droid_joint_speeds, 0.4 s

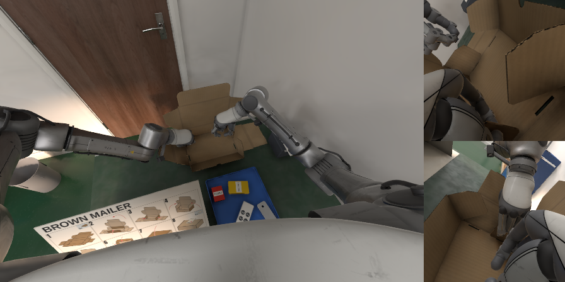R joints 24 29 -26 106 70 -82 -42, 540 -122 101, -4 7 -100, 5 100 7, 3, tips 17 37 122, 19 65 124, 6 47 80, -11 43 71. L joints 63 43 -110 100 -1 -20 48, 560 51 36, 34 5 -94, -13 99 0, 0, tips 19 -44 121, 20 -58 123, 7 -49 67, -11 -46 60. Torso joints 824. Base. Head -9 57. Camera 122 -10 728, 53 -8 -84, -15 -99 0

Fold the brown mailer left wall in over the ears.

[-0.09, 0.05, 0.16, 0.23, -0.01, -0.04, 0.33, 0.98, 0.000, 0.002, 0.001, 0.000, 0.000, 0.000, 0.000, 0.000, 0.000, 0.000, 0.000, 0.000, 0.00, 0.00, 0.00, 0.00, 0.00, 0.00, 0.00, 1.00, 0.000, 0.000, 0.000, 0.000, 0.000, 0.000, 0.000, 0.000, 0.000, 0.000, 0.000, 0.000, -0.001, 0.000, 0.000, 0.000, 0.00, 0.00]
